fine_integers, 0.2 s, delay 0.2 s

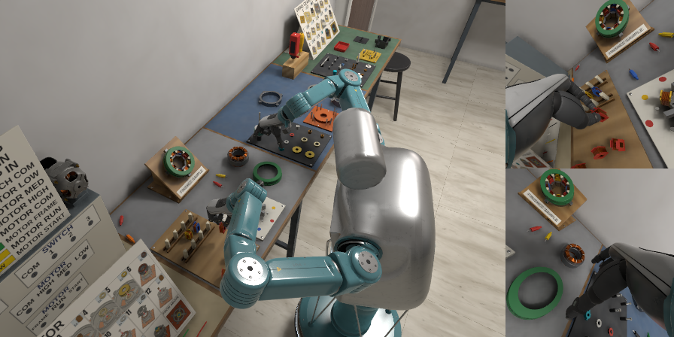R 468 -299 124, 0 0 -100, 97 -26 0, 72, tips 16 -12 123, 15 106 124, 6 43 74. L 526 100 96, 0 0 -100, -100 2 0, 2, tips 15 -34 124, 16 -58 126, 7 -44 68. Base. Camera 245 750 1062, 18 -68 -71, -97 -26 0
46792,-29912,12391,-24911,-19139,31,7179,1577,-1223,12305,1523,10568,12365,611,4344,7420,52584,9957,9579,22018,-22408,27,207,1495,-3363,12427,1613,-5773,12573,665,-4367,6796,0,0,0

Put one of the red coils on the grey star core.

46814,-29928,12370,-24905,-19137,33,7180,1571,-1168,12339,1527,10656,12331,612,4346,7431,51921,-1111,9977,19985,-24241,-24,0,1624,-4607,12046,1794,-4663,12219,665,-4367,6474,1,0,0
